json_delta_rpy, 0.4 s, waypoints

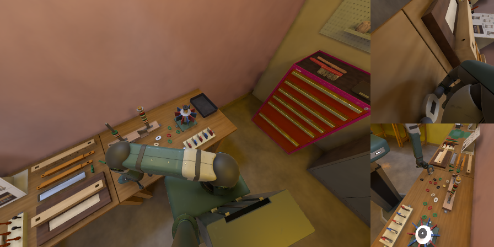R 299 472 -1, 36 0 -93, 2 100 0, 21, tips 16 21 107, 17 71 108, 6 44 68. Base. Camera 5 150 978, 50 -18 -84, -33 -94 0

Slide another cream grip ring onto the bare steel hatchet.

{"arm": {"position": {"x": 2.6, "y": 1.2, "z": 2.0}, "rotation": {"roll": -0.2, "pitch": -17.7, "yaw": 15.3}, "grip": 0.20, "thumb": {"thumb_x": -0.1, "thumb_y": 1.2, "thumb_z": -0.4}, "index": {"index_x": 0.1, "index_y": -1.8, "index_z": -0.5}, "middle": {"middle_x": 0.0, "middle_y": 0.0, "middle_z": -0.1}}, "base": {"forward": 0.1, "left": 0.0, "turn_left": 0.0}}
